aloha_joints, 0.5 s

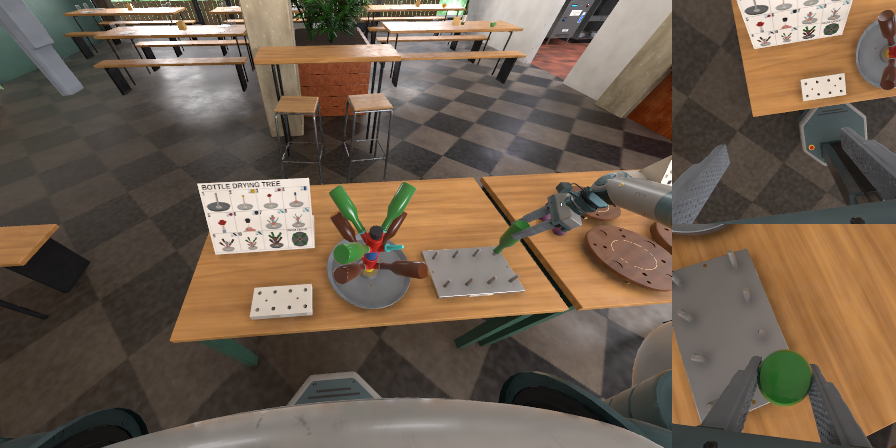R joints 76 66 -108 44 -45 65 -97, 583 -691 182, 20 35 -91, 87 -50 0, 52. L joints -9 138 32 102 140 -94 32, 448 356 723, 0 0 -100, 0 -100 0, 128. Torso joints 877. Base. Camera 132 -8 817, 64 -4 -77, -7 -100 0
[-0.154, 2.401, 0.567, 1.773, 2.438, -1.647, 0.554, 1.00, 1.326, 1.160, -1.879, 0.775, -0.780, 1.143, -1.691, 0.40, 0.877, 0.000, 0.000, 0.000]

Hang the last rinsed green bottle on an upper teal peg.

[-0.153, 2.400, 0.567, 1.774, 2.438, -1.647, 0.555, 1.00, 1.494, 1.357, -1.855, 1.183, -0.939, 1.112, -1.615, 0.29, 0.877, 0.000, 0.000, 0.000]
